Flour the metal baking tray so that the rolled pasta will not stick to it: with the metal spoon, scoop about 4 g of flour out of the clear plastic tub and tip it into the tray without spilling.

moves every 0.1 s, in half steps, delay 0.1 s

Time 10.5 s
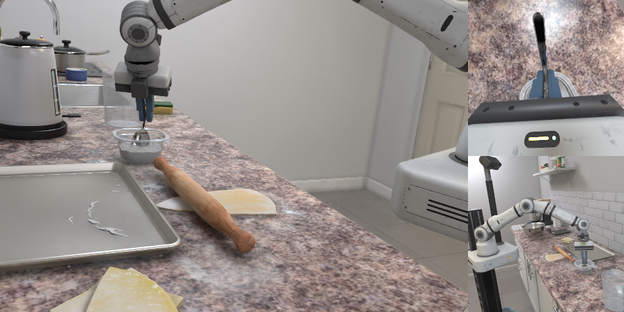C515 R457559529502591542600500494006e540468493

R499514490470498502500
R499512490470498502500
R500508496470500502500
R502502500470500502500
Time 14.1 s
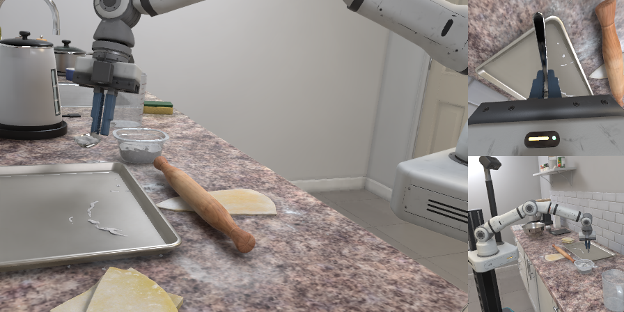C515 R444554473494597477600505495006e537471483

R502486500538502508500
R502486498540500508500
R502488496538500506500
R502488494538502506500
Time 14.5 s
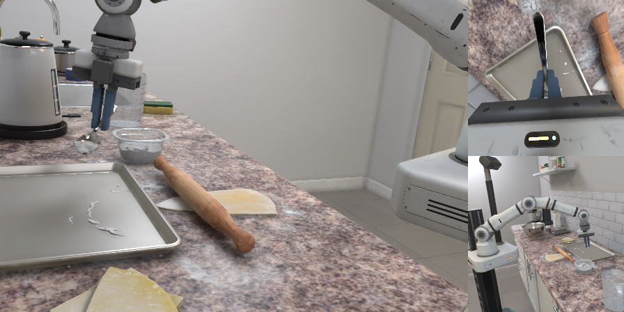C515 R445551473488599505599512497006e540465474

R502488492538502508500
R501488490538500508500
R503490490538500508500
R501490488538500508500
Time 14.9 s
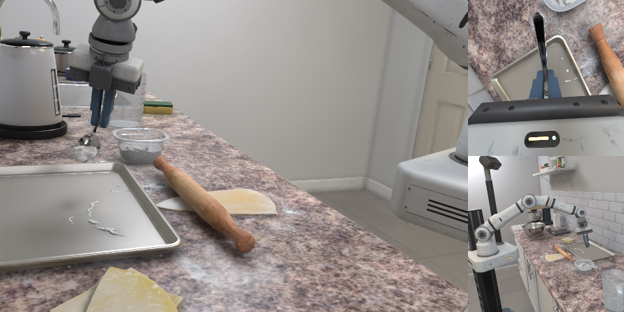C515 R445549471483593532598518501006e542463466

R503492486540502508500
R503492486540502506500
R503494484538500506500
R503494484538500508500
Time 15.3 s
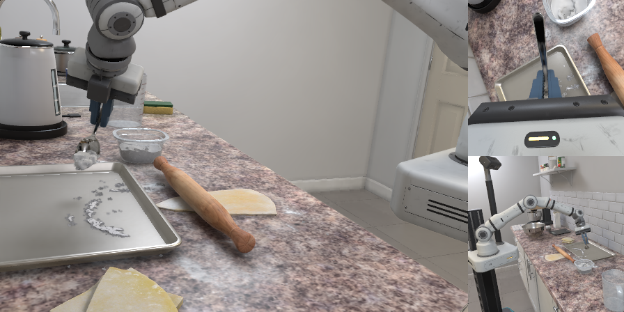C515 R445548468478579557597522506006e542466456

R505498482538500508500
R505498480538502508500
R505500480538502508500
R505500480538500508500
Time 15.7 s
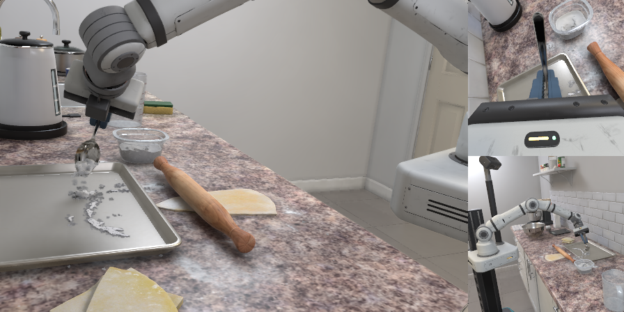C515 R446547464475559577596525512006e541473448

R505500480536500506500
R503502484530500506500
R501504488522500505500
R502502492516500503500
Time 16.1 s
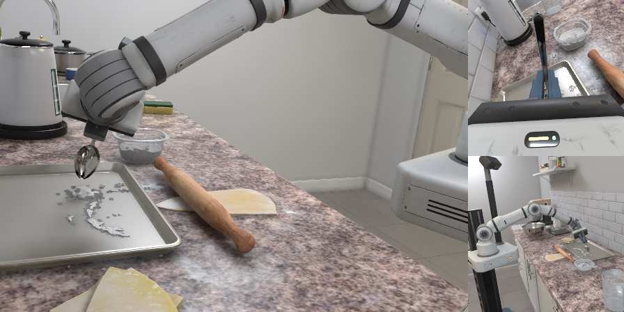C515 R447548461472540588595526518006e540482442

hold
R502500498
hold
hold
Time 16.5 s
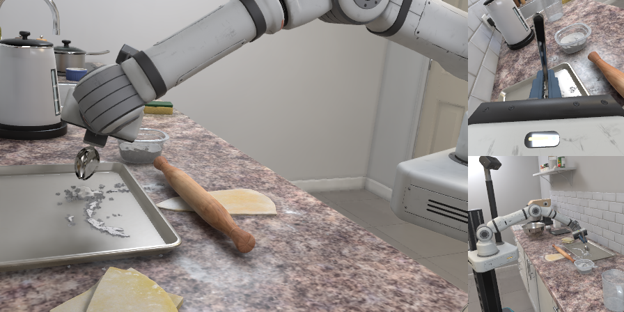C515 R447548460472536589595526519006e540484441

R502486506498500498500
R507472512492500498500
R515464527482498497500
R526468541472496493500
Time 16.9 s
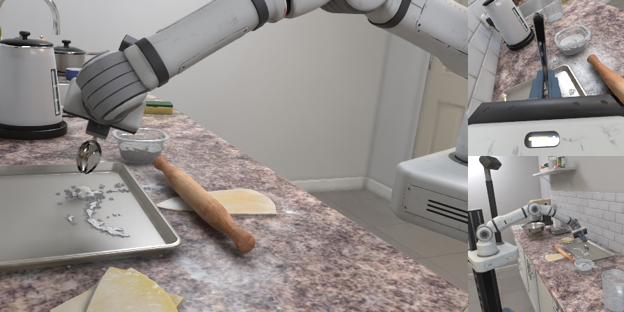C515 R448544462472540587595526519006e541480442

R531476552466494492500
R533484554461494490500
R533492554461494490500
R533496552461492490500
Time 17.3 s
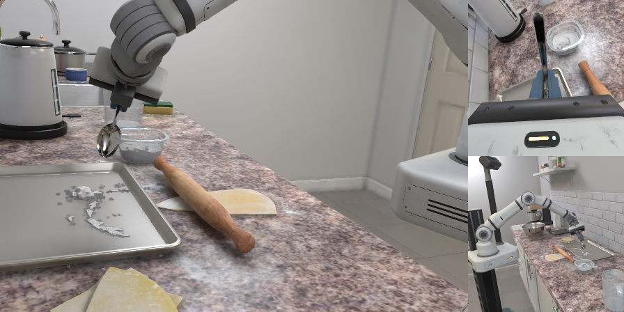C515 R455540474472565571596524516006e549455455

R533502554463492490500
R533506554463494488500
R533510552463494488500
R533512552463494488500
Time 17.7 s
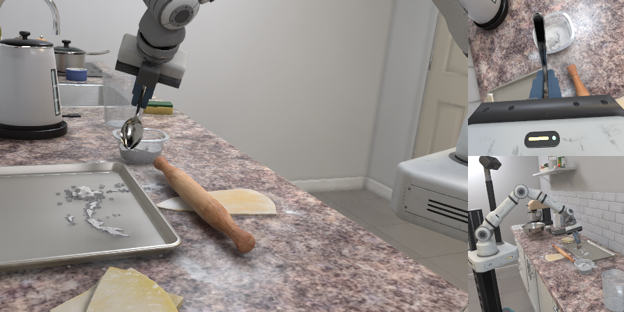C515 R462541485475583549597521515006e556444468

R535514552463492488500
R535516552463492486500
R537518550463494486500
R537522550463494486500
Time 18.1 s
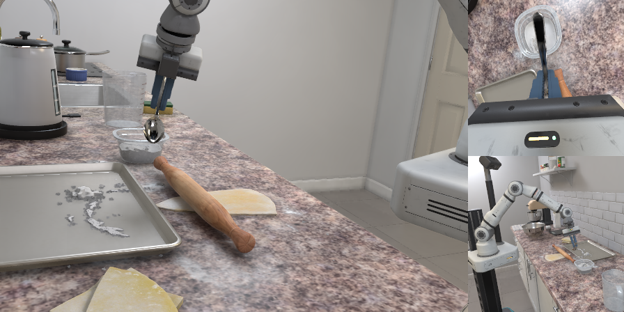C515 R469545496482595524598515515006e560439480

R537524550463492486500
R539526552463492486500
R541530550463492484500
R543536550463492484500
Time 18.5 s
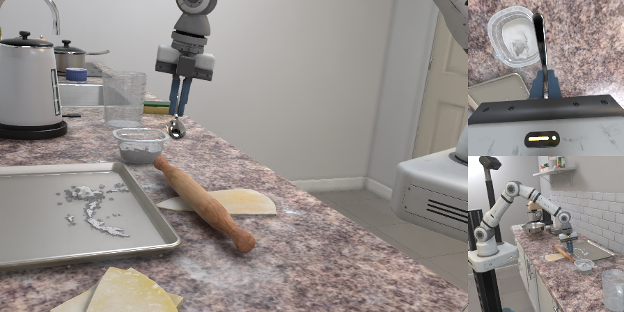C515 R477550507491600497598509516006e560441493

R543544554465494484500
R545550556465494484500
R547558556469494486500
R547566554475494487500
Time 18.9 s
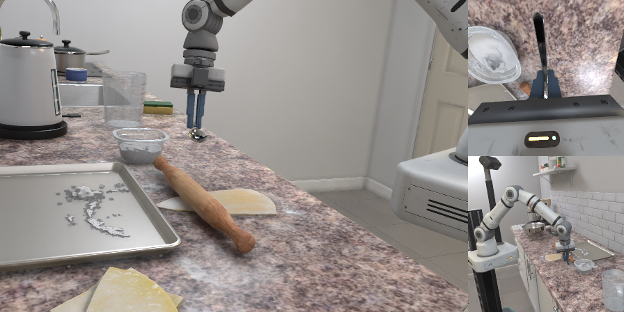C515 R487561518503596473598502519006e556450507

R536564540486496493500
R523554527
R513540513
R506530506
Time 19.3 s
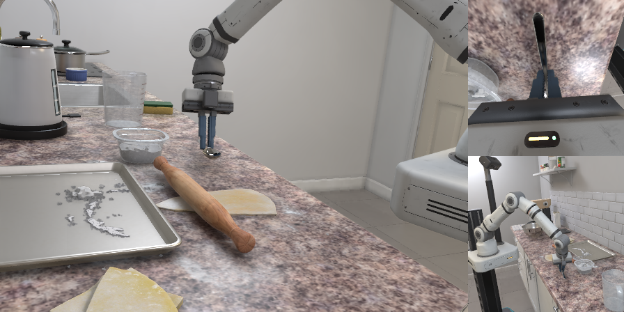C515 R492572525507594466598501521006e553457514

R502520504
R502512502500500498500
R500504500
hold
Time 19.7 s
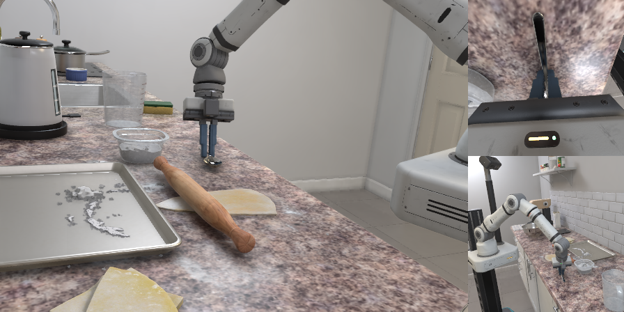C515 R493576525507594466598500521006e552459515

hold
hold
R502500500500500500524
hold
hold
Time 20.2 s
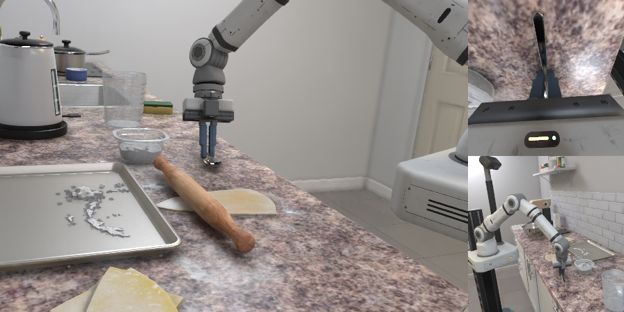C515 R493576525507594467598500521011e552459515

hold
hold
hold
R500496500500500500505
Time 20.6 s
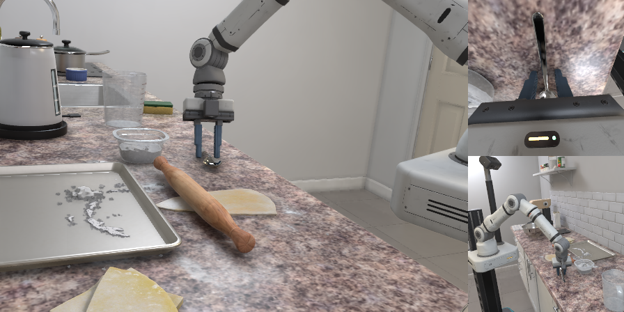C515 R493576525507594466598500521030e552459515

R500476502
R498454502500500500531
R498436504
R500430504500500500540
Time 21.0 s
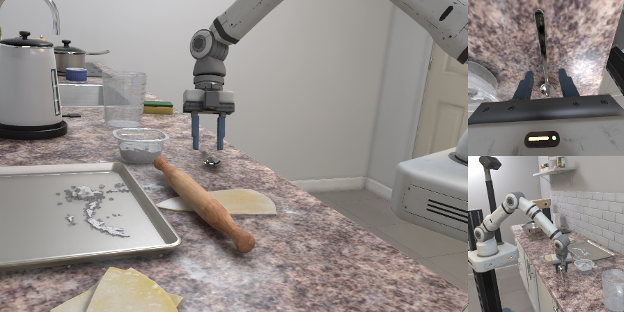C515 R492567526507594466598500521053e555455514

R500426506500500500540
R500428506500500500540
R500434504500500500539
R500444504
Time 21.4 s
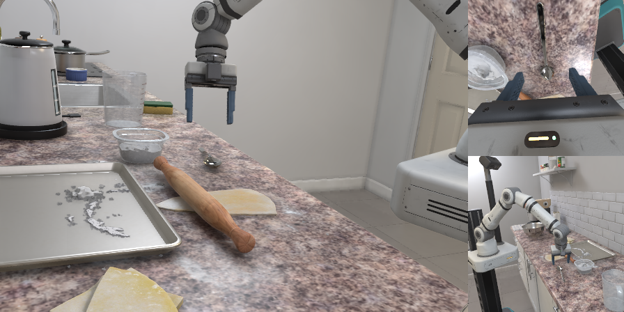C515 R492553527507594467598500521089e560448512

R500466502
hold
hold
hold
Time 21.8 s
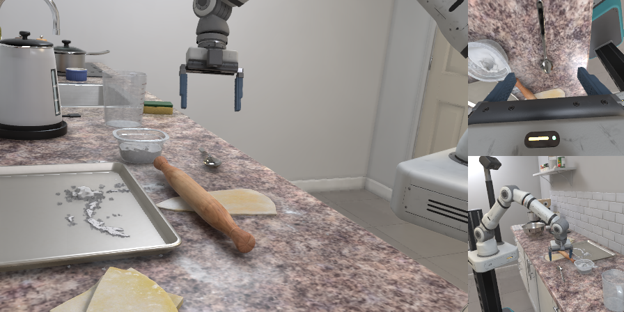C515 R492548527507594467598500521110e561446511

hold
hold
hold
hold
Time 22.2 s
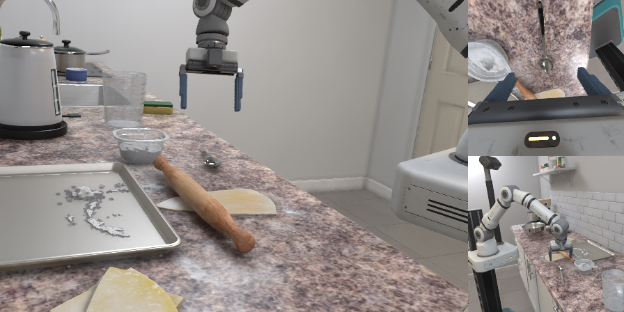C515 R492548527507594467598500521110e561446511

hold
hold
hold
hold
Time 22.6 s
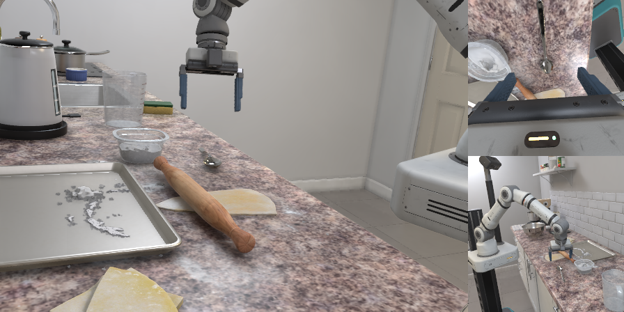C515 R492548527507594467598500521110e561446511

done
